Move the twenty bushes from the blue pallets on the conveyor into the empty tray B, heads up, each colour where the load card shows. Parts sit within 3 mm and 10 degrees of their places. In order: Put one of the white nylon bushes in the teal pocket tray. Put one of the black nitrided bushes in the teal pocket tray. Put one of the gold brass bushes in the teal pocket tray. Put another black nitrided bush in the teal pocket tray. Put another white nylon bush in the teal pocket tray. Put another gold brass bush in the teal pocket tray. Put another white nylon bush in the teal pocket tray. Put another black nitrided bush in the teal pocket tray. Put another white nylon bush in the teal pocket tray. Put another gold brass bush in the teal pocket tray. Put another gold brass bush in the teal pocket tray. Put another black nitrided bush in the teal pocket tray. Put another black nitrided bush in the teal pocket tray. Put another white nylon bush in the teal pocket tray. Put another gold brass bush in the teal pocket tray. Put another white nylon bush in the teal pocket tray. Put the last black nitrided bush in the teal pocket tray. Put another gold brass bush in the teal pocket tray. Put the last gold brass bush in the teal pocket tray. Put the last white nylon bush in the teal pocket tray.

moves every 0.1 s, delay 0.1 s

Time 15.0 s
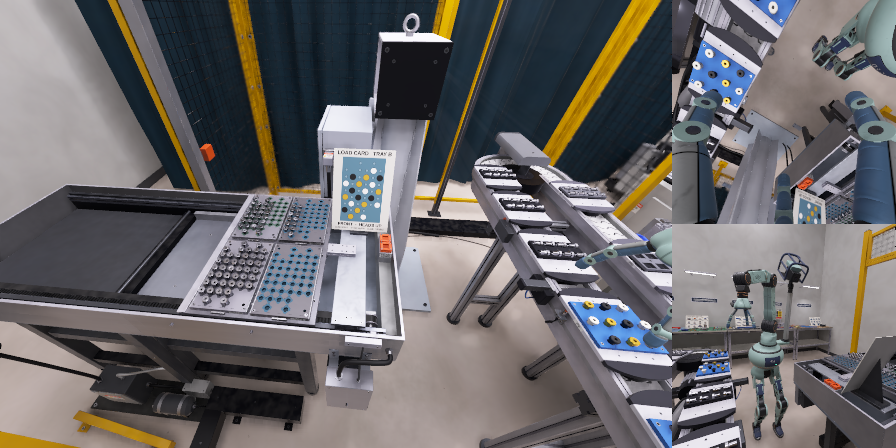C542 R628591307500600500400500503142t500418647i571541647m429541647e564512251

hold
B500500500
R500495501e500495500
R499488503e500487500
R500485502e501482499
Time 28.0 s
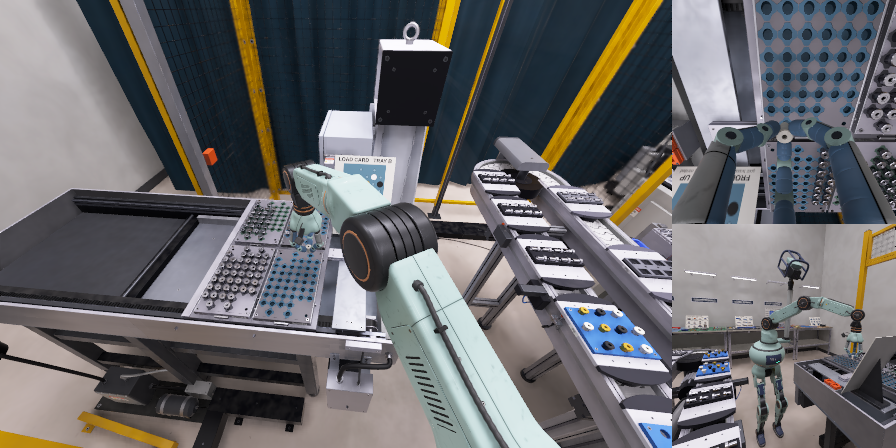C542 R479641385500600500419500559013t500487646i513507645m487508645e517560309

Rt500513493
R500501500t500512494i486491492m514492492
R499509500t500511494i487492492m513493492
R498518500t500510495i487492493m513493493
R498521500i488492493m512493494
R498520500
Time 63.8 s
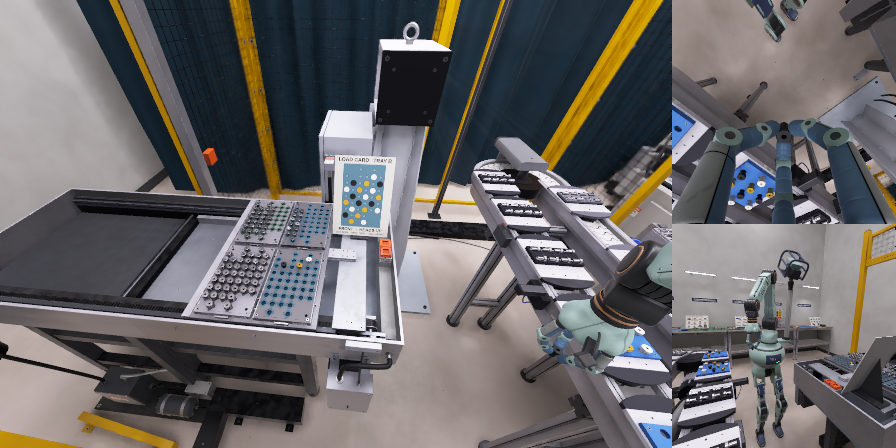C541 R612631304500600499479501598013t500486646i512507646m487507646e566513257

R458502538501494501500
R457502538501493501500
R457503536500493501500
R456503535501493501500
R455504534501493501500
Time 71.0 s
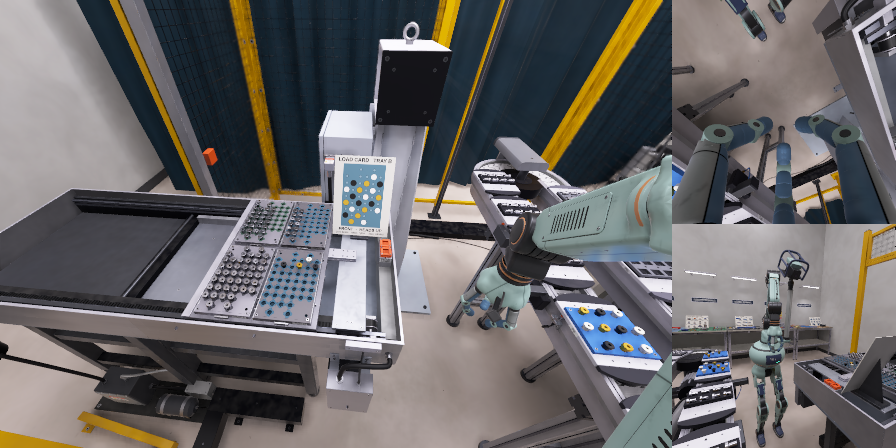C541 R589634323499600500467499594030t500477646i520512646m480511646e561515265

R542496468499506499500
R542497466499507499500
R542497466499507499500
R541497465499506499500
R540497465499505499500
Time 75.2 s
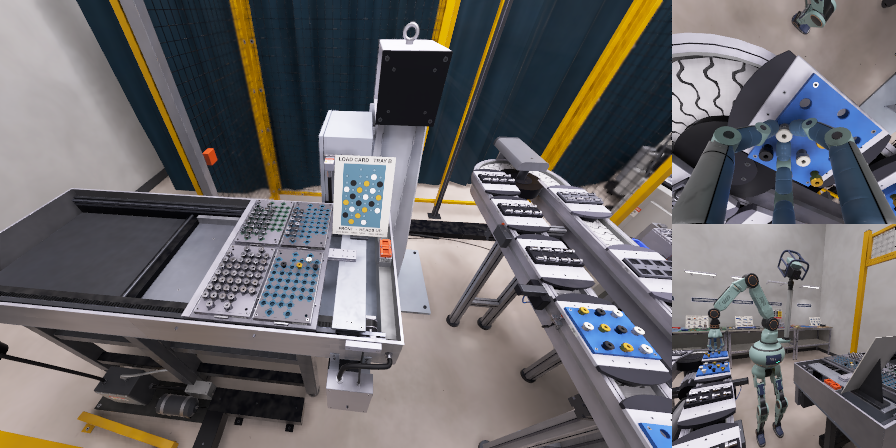C541 R662645248500600500500500600014t500485646i512507645m486507645e600523247

R500498500
R500495500i478487484m523488484
R500489500
R500484500i477486484m523487484
R496481505
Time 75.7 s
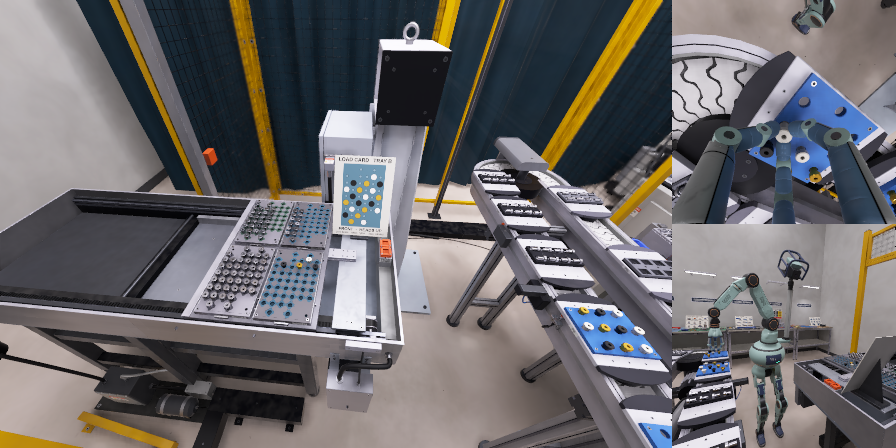C541 R662643248500600500500500600012t500486645i512507645m487507645e598522247

R490481515500498500500
R481484525500497501500
R474489533500496501500
R469492538500495500500
R466494541500494500500
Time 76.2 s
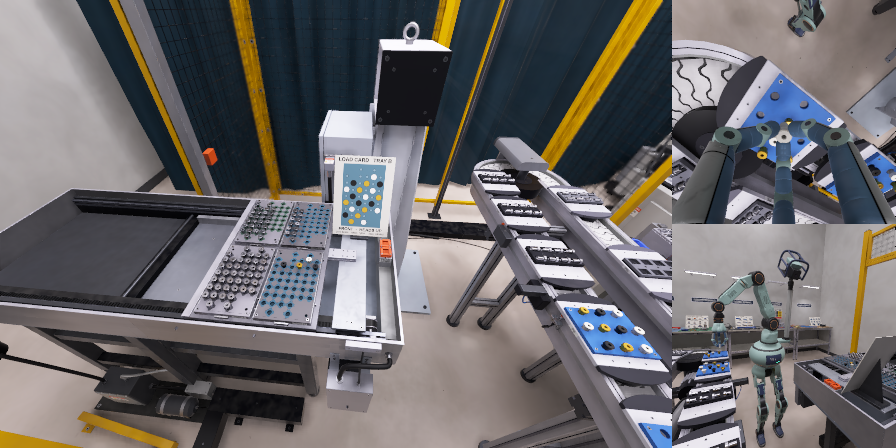C541 R655634258500600500496500600012t500486645i512507645m487507645e588517249

R464496542500493501500
R463497542500493501500
R463497541501493501500
R462498540501492501500
R461499539501491501500
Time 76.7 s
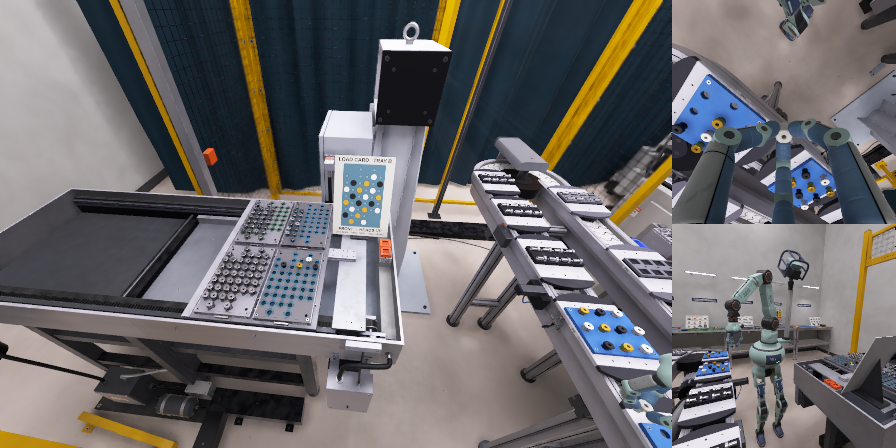C542 R633631283500600499482501598012t500486645i512507645m487507645e572513254

R460500539501491500500
R460500538501491500500
R459500537501490501500
R458501536501490502500
R457502536500490501500
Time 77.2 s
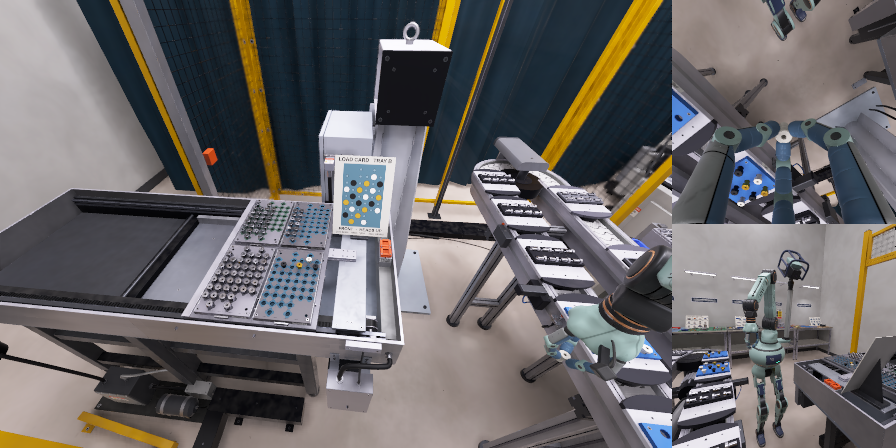C541 R614631301501600499467501594012t500486645i512507645m487507645e565512256

R457502535500489501500
R455502535501489501500
R455502533501489501500
R455502532501489501500
R454503531501489501500
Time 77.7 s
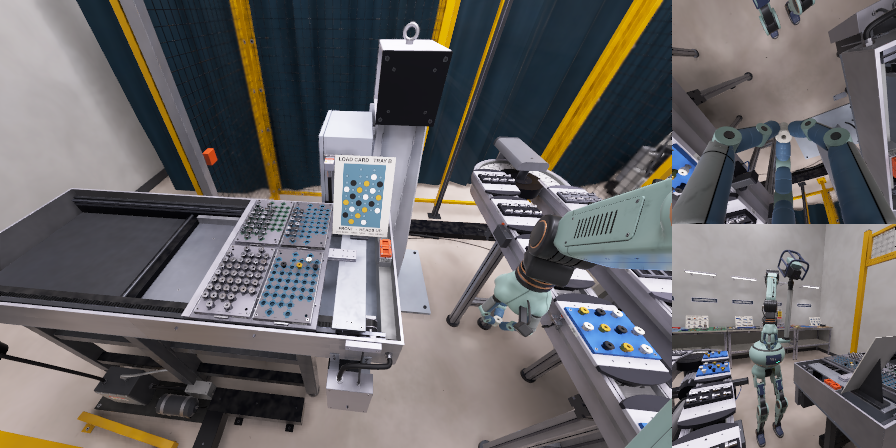C541 R590632320501600499449501586012t500486645i512507645m487507645e561513261

R453503530501489501500m524488483
R452504530500488501500
R452504529500488501500
R451504528501488501500t500519489i478485483
R451504526501488501500
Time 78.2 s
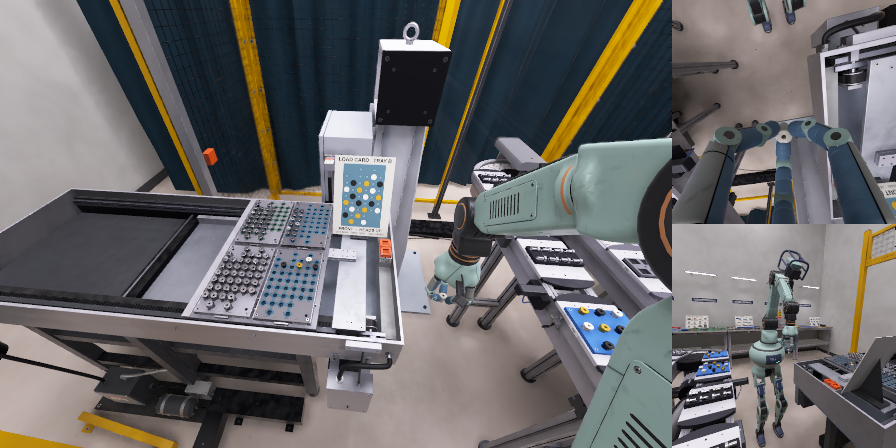C542 R564634337501600499432502573012t500486645i512507645m487507645e555516270

R450504525501489501500
R449504525500489501500
R450504523500489501500
R449505522501489501500
R448505521501490501500
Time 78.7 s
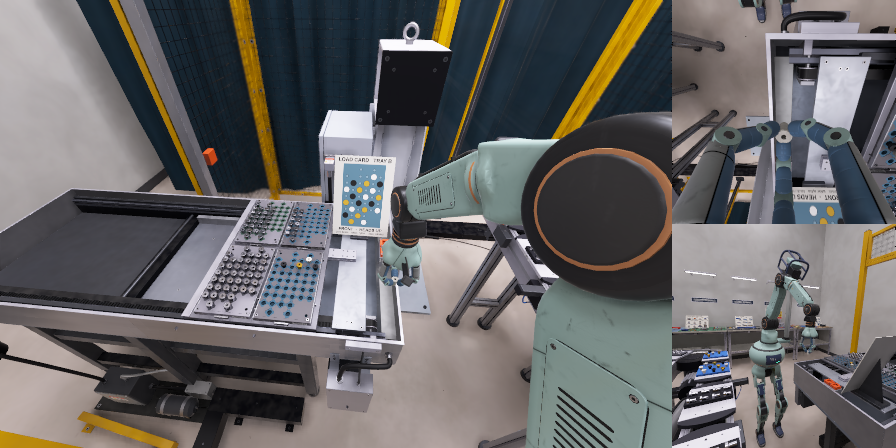C542 R537635350501600499418501557012t500486645i512507645m487507645e547522281

R448504520500490501500
R448504519500490501500
R448505518500490501500
R447505516500491501500
R447505515501492501500
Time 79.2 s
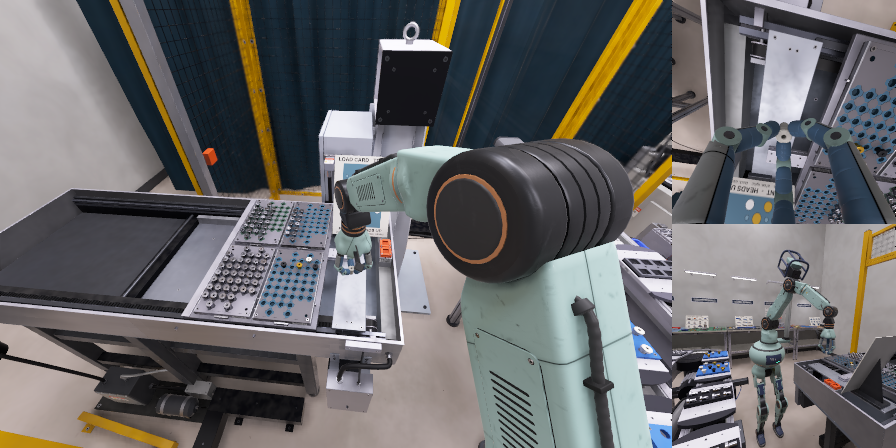C541 R509638361501600499408501540012t500486645i512507645m487507645e534531291

R447505514501492501500
R447506513501492501500
R447506512500492501500
R447506512500493501500
R448507511501494501500
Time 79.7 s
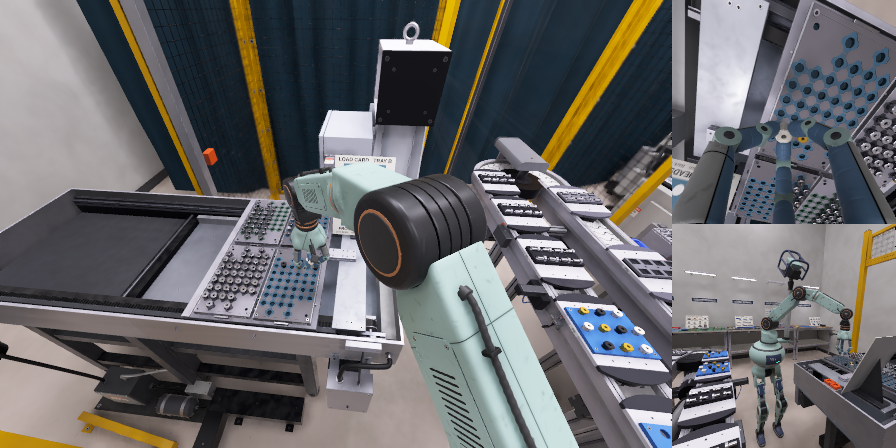C541 R480640369501600499403501525012t500486645i512507645m487507645e519545299

R452508509501495501500
R458508506500496500500
R465509505500497500500
R475510504501498501500
R486510502
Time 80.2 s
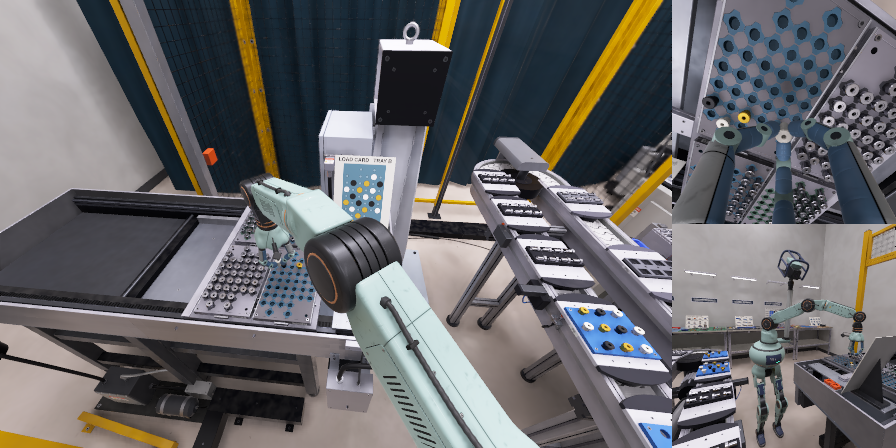C542 R455645373501600499401501517012t500486645i512507645m487507645e504566304

R493507501
R497504500
hold
hold
hold
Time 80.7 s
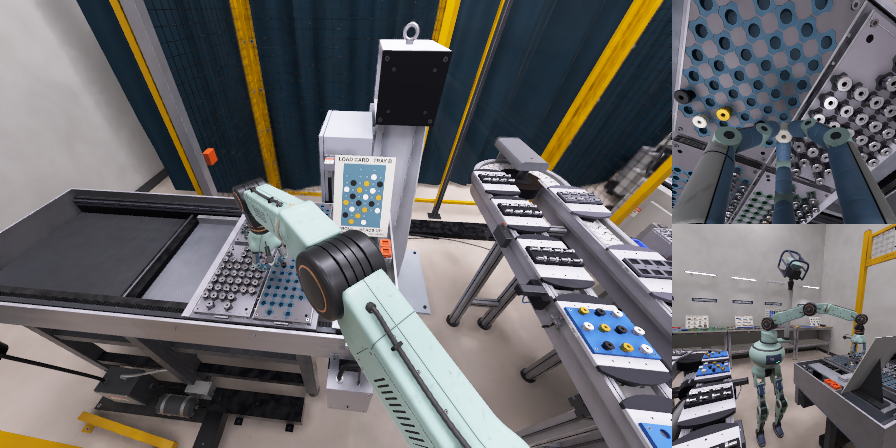C542 R451648374500600500401500516012t500486645i512507645m487507645e501570305

R500506500
R500512500
R500513500
R500511500
R501510500
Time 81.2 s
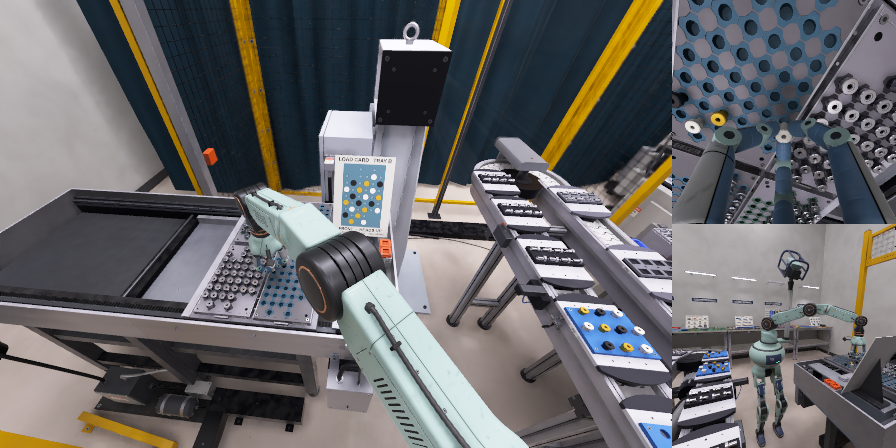C542 R451652374500600500401500516012t500486645i512507645m487507645e501572305

R501508500i477486484m524486483
hold
hold
hold
R500502500t500510495i488492493m513493493
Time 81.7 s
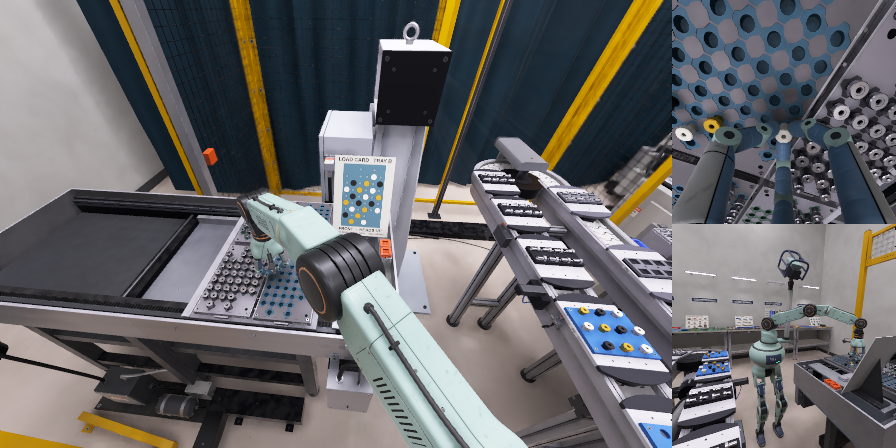C541 R451655374500600500401500516012t500486645i512507645m487506645e501573306

R500504500t500501500i499500500m501500500
Rt500498500i502501500m498501500
Rt500496500i503502500m497502500
R500497500t500496499i503502499m497502499
R500492500
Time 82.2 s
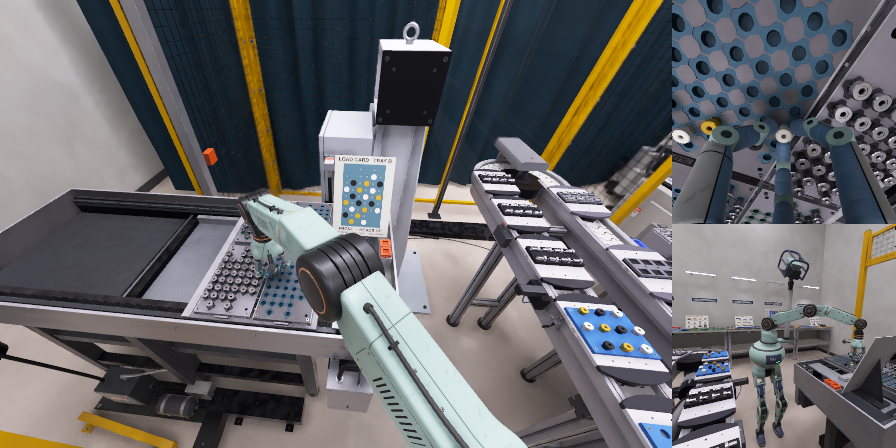C541 R451656374500600500401500516019t500482646i514509646m484508645e501573306

R500486500t500497500i503502500m498501500
R503483500t500497501i503501501m498502501
R515483498500501500500i503501501
R528485495500502500500t500498501m498502501
R539488493500503500500i502501501
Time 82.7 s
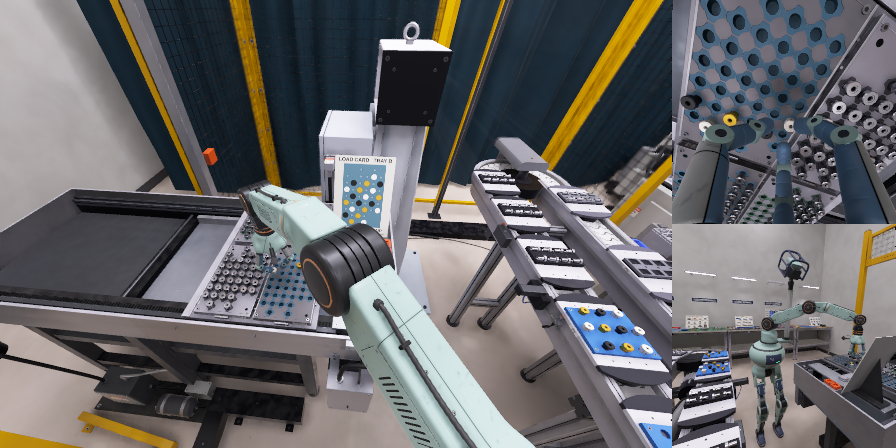C542 R455648373500600501401500517027t500478646i518511646m481511646e503567305

R546491492499505500500
R550492490499506500500
R553492488500506499500
R554493487500507499500
R553494487499508499500
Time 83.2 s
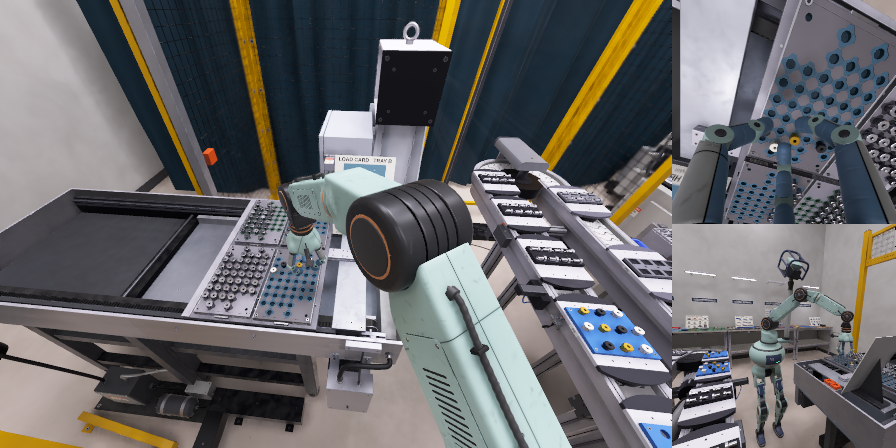C542 R482643368500600501404500527030t500477646i520511647m480511646e518546299

R553494486499508499500
R554494485499508500500
R552494484499509500500
R553494484500510499500
R552494483500510499500
